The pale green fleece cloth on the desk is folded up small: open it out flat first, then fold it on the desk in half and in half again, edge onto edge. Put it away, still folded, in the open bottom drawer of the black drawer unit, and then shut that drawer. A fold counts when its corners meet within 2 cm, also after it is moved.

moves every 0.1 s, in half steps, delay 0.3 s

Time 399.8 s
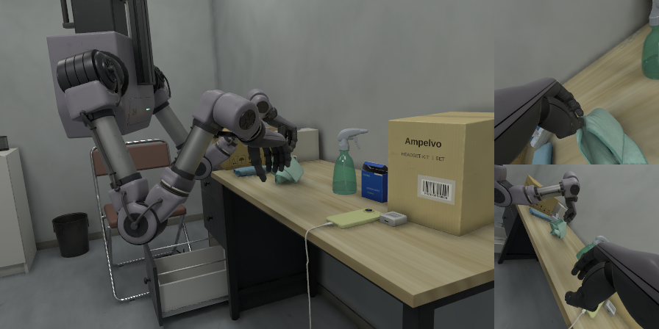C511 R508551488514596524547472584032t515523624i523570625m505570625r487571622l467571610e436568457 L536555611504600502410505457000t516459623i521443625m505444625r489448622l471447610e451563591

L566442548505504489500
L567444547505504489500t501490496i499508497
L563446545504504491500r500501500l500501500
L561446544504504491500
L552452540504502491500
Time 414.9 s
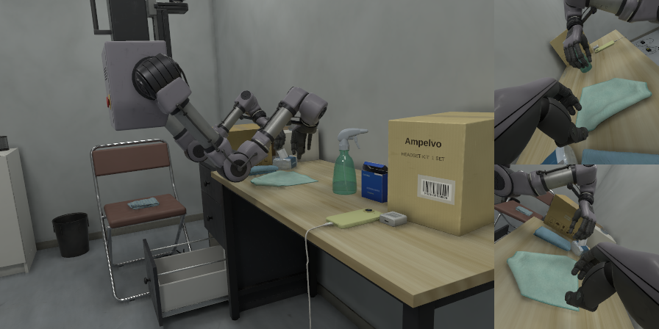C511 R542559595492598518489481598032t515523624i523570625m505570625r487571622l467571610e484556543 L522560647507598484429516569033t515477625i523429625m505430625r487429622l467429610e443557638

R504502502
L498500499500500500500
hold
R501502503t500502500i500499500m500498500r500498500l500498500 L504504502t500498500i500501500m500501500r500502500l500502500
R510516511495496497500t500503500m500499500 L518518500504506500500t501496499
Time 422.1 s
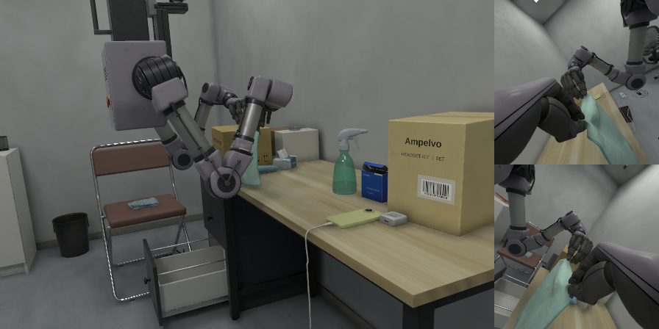C511 R505530591480585550480447583000t515536624i521549625m505548626r489547622l472548609e477564520 L492530621522585452453552571000t514465623i521451625m505450625r489453622l472452609e424565646

hold
hold
hold
R509518504 L507518503
R517536510498500499500 L519538507502500501500
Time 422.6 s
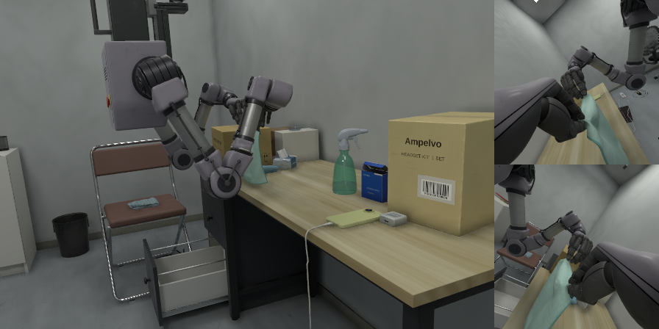C511 R505530591480585550480447583000t515536624i521549625m505548626r489547622l472548609e477564520 L492530621522585452453552571000t514465623i521451625m505450625r489453622l472452609e424565646

R528554515494500499500 L532554508504500502500
R540564519492502498500 L541562512508500502500
R549564523486502496500 L551564517512500503500
R554564525483502494500 L557562520516498508500
R558556527481500493500 L559558521517498510500
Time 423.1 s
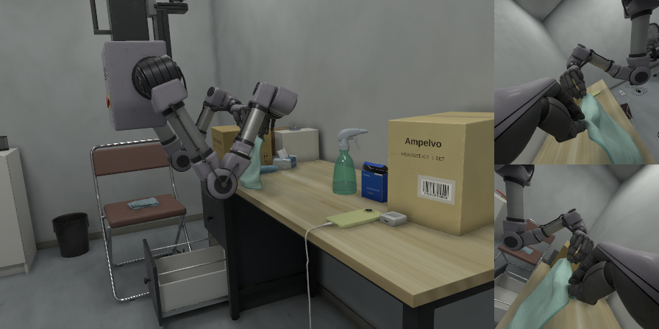C511 R509539593481586547480449584000t515536624i521549625m505548626r489547622l472548609e474565524 L496539622521586453453551572000t514465623i521451625m505450625r489453622l472452609e424566642

R561556526481500493500 L561558522520500509500
R558556527479500493500 L561556522518500508500
R556558526479502493500 L560554523518498508500
R555556528481502493500 L560556523518498508500
R556556526481500493500 L558556523518500508500
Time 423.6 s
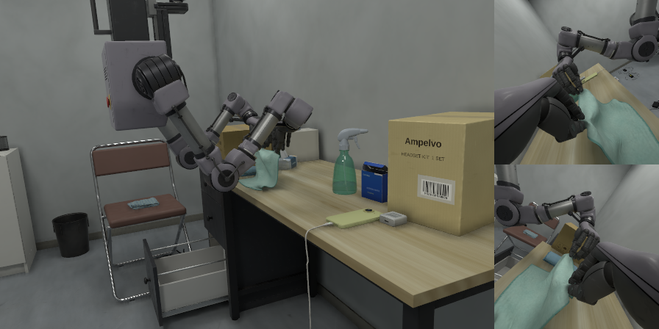C511 R524555599484593534479463591000t515535624i521549625m505548626r489547622l472548609e475563539 L512555628514593466450537578000t514465623i521451625m505451625r489453622l472452609e434563632

R553552523482498492500 L553552518518502508500
R547548522484498492500 L547548518519502507500
R542546519484496492500 L543546516517504506500
R540546519484496492500 L542546515517504506500
R539546520484496492500 L542546515516504508500
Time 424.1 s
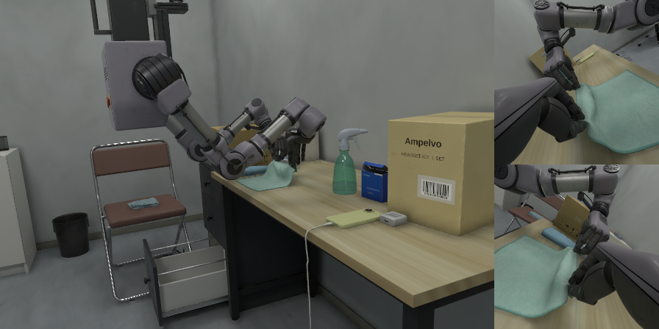C511 R538570606489598518476480595000t515535624i521549625m505548626r489547622l472548609e480556552 L526570634506598480448520583000t514465623i521451625m505451625r489453622l472452609e446556630

R538544518484496492500 L540544514516504508500
R533538515486496493500 L533540513515504505500
R524528511489498495500m500495497 L524528511512502503500i499509497
R514516502t501507497i500498498m500502498r499506500l499506501 L512516508t502494498i500501499m500497500r499494501l499494501
R507506494t500495500i501514502m500516501r499516501l497514502 L501506507t501505500i501487501m500486501r499487501l497487502
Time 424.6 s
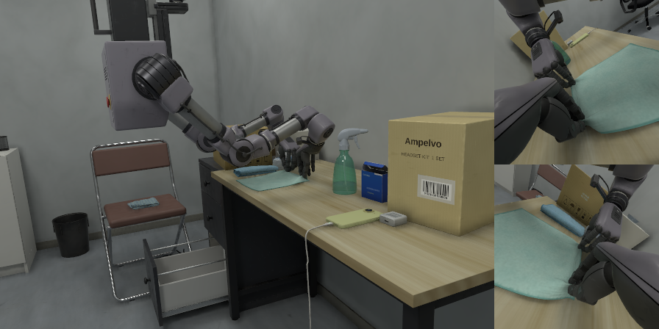C511 R549583610494600503471496596000t515536624i521549625m505548626r489547622l472548609e487547559 L537582639498600494451504587000t514465623i521451625m505450625r489453622l472452609e456547630

R503506488t500486500i502521500m500521501r498524500l495522501 L494506508t501512501i502479501m500478501r498477500l495478501
R501506489t500484501i502521500m500517500 L491506509500500500500t501514501i502477500m500480500r498483499l497484500
R498506490t500485500i502519498m500519499r499511499l498509499 L492506507i502478500m500483500r499491499
R498504490500500500500t500489500i501514498m500516499r500505499l499505499 L493506506t500504500i502483499m500489500r499494500l499494499
R498504490t500490500i501511499m500514500 L491504505i501487499m500492500
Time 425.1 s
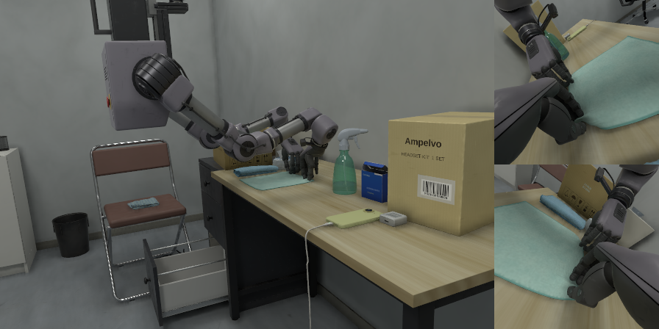C511 R552585610496600499471500596017t515529624i522562626m505561625r488565622l468565611e490544560 L539585641497600498451500587018t515472624i522441625m505436625r488437622l468436611e459544632

R501504489r500501500 L493504506i501492500m500496501
R501504487t500504500i500501501m500502501r500499500 L493504506
R501502489t500512499i500495501m500496501 L494504504i500500501m500501501
R499504493t500517498i499491501m500494501 L495504502i500502501m500503501
R497500496 L495502502i500504501m500504501
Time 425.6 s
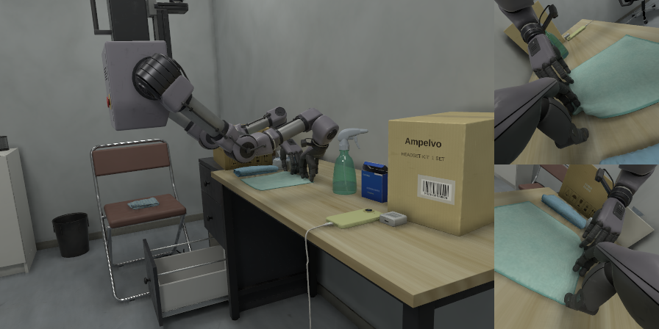C511 R553585608496600499471500596044t516520623i523579624m505579624r487573621l467573609e490544559 L538585643497600498451501587043t515479624i524420624m505422624r487428622l467427609e458544633

R497484496l500499500 L495484502i499505501m500505501
R495462496t500505499i500494499m500496499r500497500l501497500 L493464501t500499500i500501500m500501500r500501500l500501500
R493440490504504502500t499485503i500500501m500498500r500500501l500499500 L488440501496496498500i500502500m500503499
R488428483509508504500t499487503i500500501m500500501r500499500l500499500 L479428501491492496500t500497500i500505500m500505499r500502500l500502500
R479430470516514508500t500492503i500502501m500502501r500499500l500499500 L464430505485486495500i500504500m500505500r500502500
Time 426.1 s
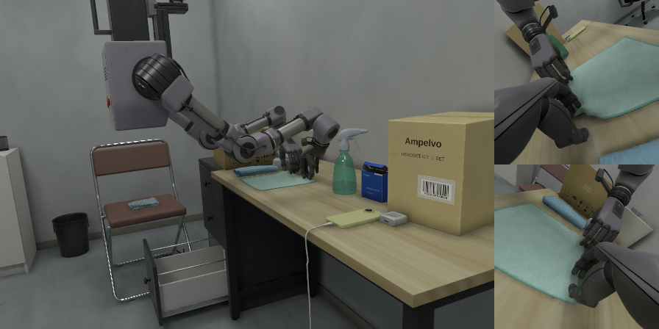C511 R553583607496600499471500596019t516537621i523571625m505573625r487571621l467572609e491545558 L537583644497600498451500587039t515479624i523423625m505425626r487428622l467427609e458545634

R471436462520518509500t500497501i500498500m500499501 L455436507480482495500t500497500i500504500m500505500r500503500l501503500
R473446463518516508500t500501500m500499500 L455446507481484493500i500505500m500502500
R479462475512512508500t500499500m500496500l500499500 L465462504485488495500
R489478486508506506500t500499500 L481478502490492498500t500498500i500501500
Lt500493499i500501500m500502500
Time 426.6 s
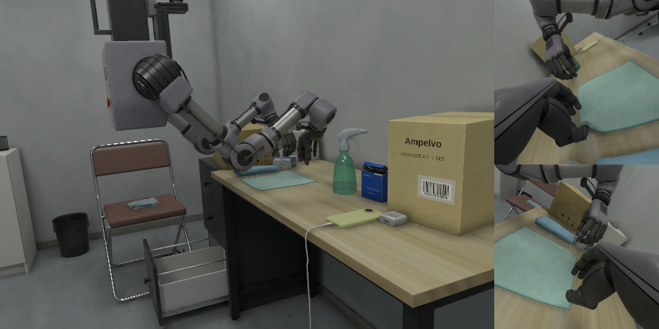C511 R548565601493599511481488597029t515526625i523570626m505572626r487569622l467570609e489550552 L529565645503599487442512581031t515476624i523427625m505431625r487431622l467430609e453549636

Lt500499500i500501500m500501500
Lt500501500m500500501
R500500500 Lm500499500
L500500500
L505508494502504501500
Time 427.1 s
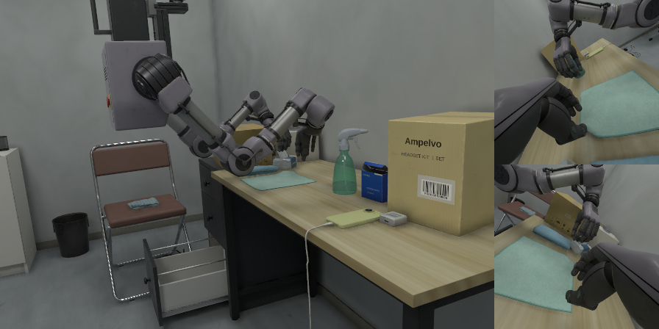C511 R546561599490598516485482597028t515526625i522569626m505568625r487569622l467570609e488553547 L526561645506598482439518577025t515471624i522431625m505433625r487431622l467431609e448553639

L516524481507508503500
L528542464514514504500t500501500
L536558451517520506500
L537564449519522507500
L533564453519522507500
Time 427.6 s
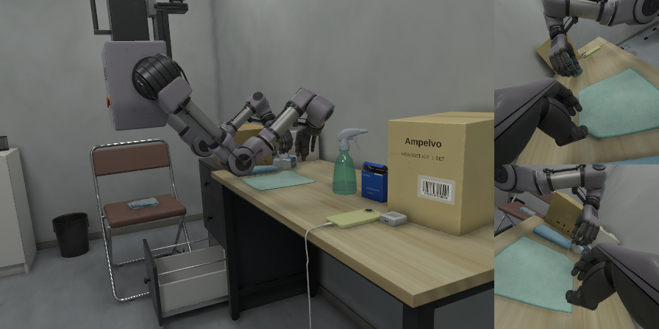C511 R545561599490598516485482597028t515526625i522569626m505568625r487569622l467570609e488553547 L528565642503599485442514580027t515474624i522432625m505432625r487431622l467431609e450552636

L521552470512514503500
L510546483506506501500
L503536495
L501528498
L502518501500500500500t500497500i500503500m500503500r500504500l501503500
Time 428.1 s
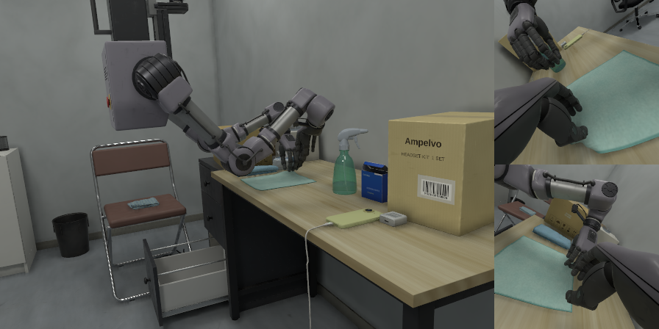C511 R546561598490598516485482597028t515526625i522569626m505568625r487569622l467570609e488553547 L535580632496600498456500590028t515475624i522432625m505432625r487431622l467431609e458546625

L503508499t500496500i500505500m500505500r501506500l501505500
L502506496
L501506494t499496500i500505500m500504500r501506500l501505500
L499506493t500496500i500505500m500504500r501506500l501505500
L502506492t500495500m500504501r501506500l501505500
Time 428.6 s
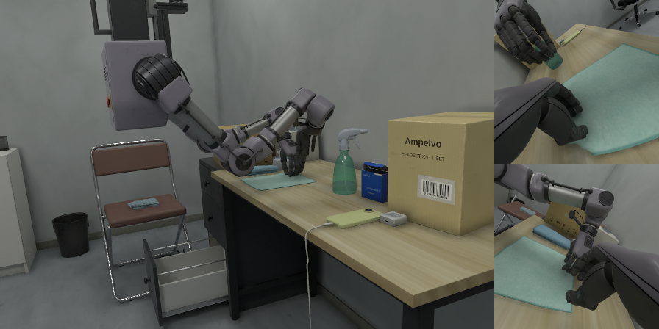C511 R546561599490598516485482597028t515526625i522569626m505568625r487569622l467570609e488553547 L536585632497600499456500590023t515473624i522435625m505435625r488436622l468434609e458546624

L502506492t500495500i500505500m500504501r501506499l501505500
L501506494t500495500i500505500m500504501r501506499l501505500
L501506494t500494500i500504500m500504500r501506500l501505500
L501506494t500494500i500505500m500505500l501505500
L499506493t500493499i500505500m500505500r500505500l501505500
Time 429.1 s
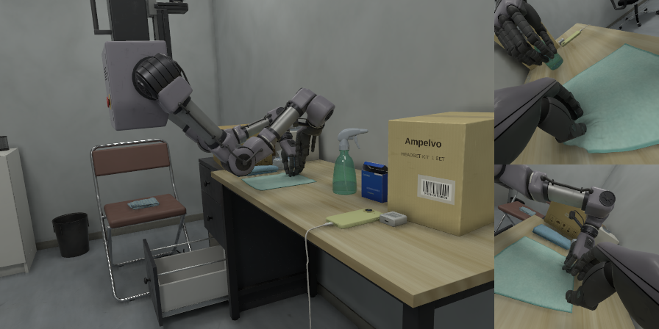C511 R546561599490598516485482597028t515526625i522569626m505568625r487569622l467570609e488553547 L537585630497600499456500590012t515469625i521442625m505442625r488444622l470442609e458545623

Lt500493499i500505500m500504500r500505500l501505500
Lt500493499i500505499m500505500l501505500
Lt501497499i500505499m500505500
L498504499m500505500
L498496499t501490498m500501499
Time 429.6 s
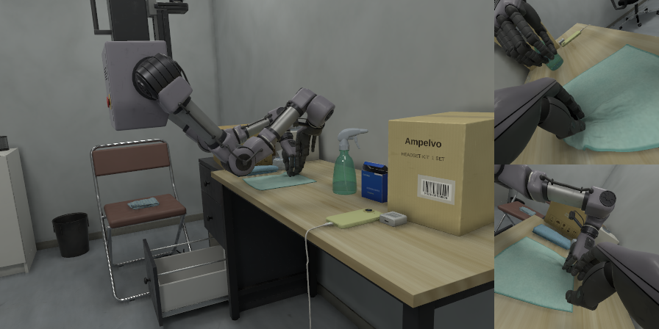C511 R546561599490598516485482597028t515526625i522569626m505568625r487569622l467570609e488553547 L538585629497600499456500590002t514465625i521448626m505448625r489452622l471449610e458545622

L497486501t502483495i499506497m500502498
L497474501t502478493i499508496m500503497
L500466500
L500464500
L500468500
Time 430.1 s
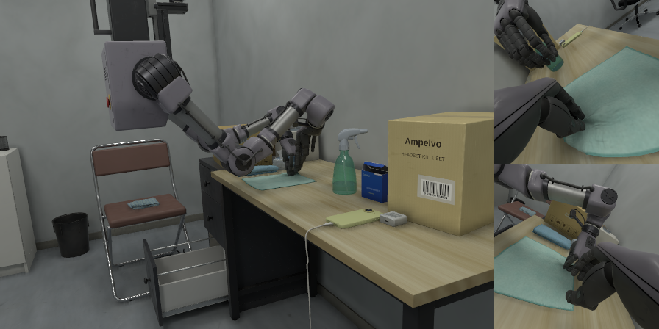C511 R545561598490598516485482597028t515526625i522569626m505568625r487569622l467570609e488553547 L537583629497600499456500590001t514464625i521449626m505449626r489453622l472452610e459545622

R500500500 L500476500
L500484500
hold
hold
hold
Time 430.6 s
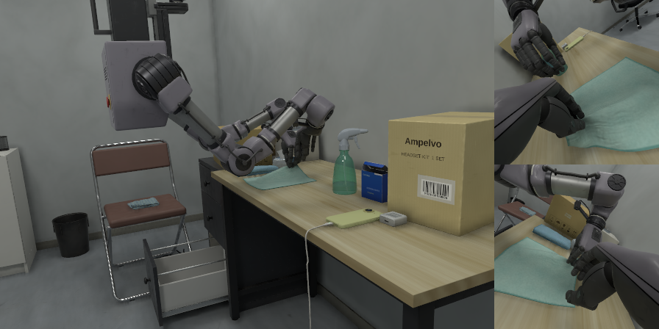C511 R546561598490598516485482597028t515526625i522569626m505568625r487569622l467570609e488553547 L537575629497600499456500590000t514463625i521448626m505449626r489453622l472452610e460543622

hold
L501510498
L502520496
L503530495
L504534495
L504534495
L506530496
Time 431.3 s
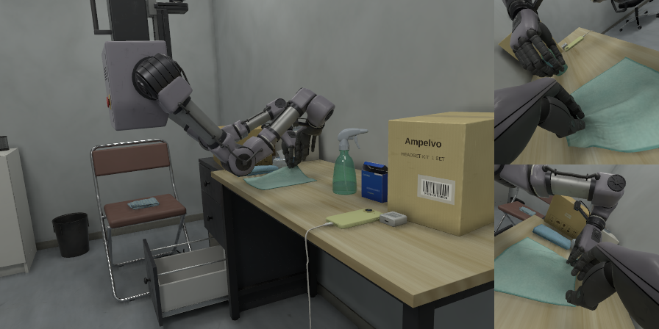C511 R546561598490598516485482597028t515526625i522569626m505568625r487569622l467570609e488553547 L537576628497600498456500590000t514463625i521448626m505449626r489453622l472452610e460543621

L504524495
L504516497t502482494i499510497m500505498r500499500
L499510502t502489496i500504499m500500499r499494500l499495500
L497508507t501502499i501492500m500490500r499487500l496483502
L493508510t500511500i501484500m500487500r498479500l495478501
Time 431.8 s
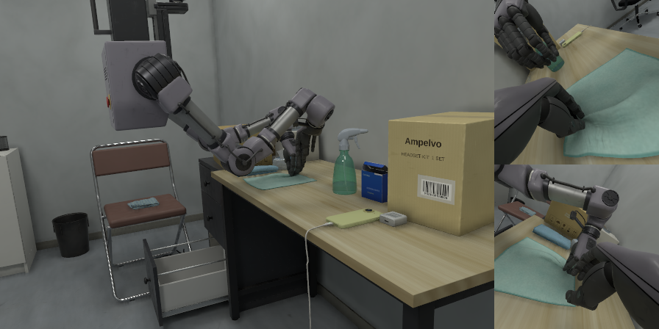C511 R546561598490598516485482597028t515526625i522569626m505568625r487569622l467570609e488553547 L539584627496600498456500590000t514463625i521448626m505449626r489453622l472452610e459544622

L492506512t500514500i502483499m500485500l497485500
L492506512t500515500i502483498m500485500r499489500
L493506510t500511500i501487499m500487500l499497499
L492504507t500508500i501491499m500490500
L491504509t500505500
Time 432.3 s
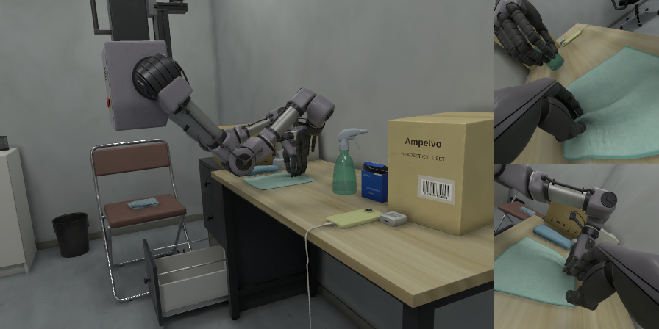C511 R546561599490598516485482597028t515526625i522569626m505568625r487569622l467570609e488553547 L538585629497600499456500590017t515470624i522438625m505438625r488435622l468432611e459544623

L493504510t500494499i500499500m500499500r500501500l500501500
L493504510t501486498i500505500m500504500
L494504508t501481497i499508500m500507500
L496500505
L497480501t501492498
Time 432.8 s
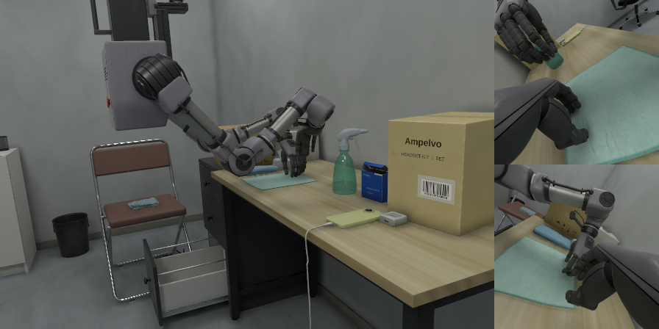C511 R546561598490598516485482597028t515526625i522569626m505568625r487569622l467570609e488553547 L537585631497600498456500590039t515479624i523424624m505424624r487431622l467430610e458545624

L496458503t500496499i500504500m500503500r500502500l500502500
L490438511495494497500t500501500i500501500
L480430524488486497500t500503501m500501500
L467430538485480495500t500506502i500499501
L461438546481478493500t499510503i500499501m500499501r500499500l500499500
